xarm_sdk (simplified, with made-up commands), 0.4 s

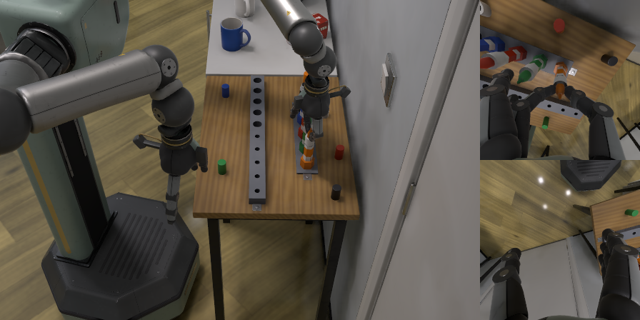R 418 -301 261, 0 0 -100, 0 100 0, 126, tips 0 -75 145, 23 74 147, 0 74 147, -23 74 147. L 636 70 135, -1 2 -100, 49 -87 -2, 11, tips 0 15 144, 23 -79 145, 0 -13 146, -23 -79 145. Base. Camera 734 -1008 1156, -18 66 -73, 97 25 -1
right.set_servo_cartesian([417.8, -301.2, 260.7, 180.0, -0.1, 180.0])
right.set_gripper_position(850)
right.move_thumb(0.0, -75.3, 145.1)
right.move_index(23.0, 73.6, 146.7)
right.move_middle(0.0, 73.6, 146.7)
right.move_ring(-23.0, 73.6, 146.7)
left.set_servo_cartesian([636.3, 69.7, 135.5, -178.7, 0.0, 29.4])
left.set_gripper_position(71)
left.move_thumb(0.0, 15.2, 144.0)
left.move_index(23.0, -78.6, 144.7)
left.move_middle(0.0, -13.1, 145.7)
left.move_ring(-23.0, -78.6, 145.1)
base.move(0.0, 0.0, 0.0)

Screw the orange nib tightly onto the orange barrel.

right.set_servo_cartesian([417.9, -301.1, 260.8, 180.0, -0.1, 180.0])
left.set_servo_cartesian([636.5, 69.9, 135.6, -179.0, 0.4, -21.9])
left.set_gripper_position(0)
left.move_thumb(0.0, 5.0, 139.8)
left.move_index(23.0, -78.7, 144.6)
left.move_middle(0.0, 2.8, 138.7)
left.move_ring(-23.0, -78.9, 145.0)
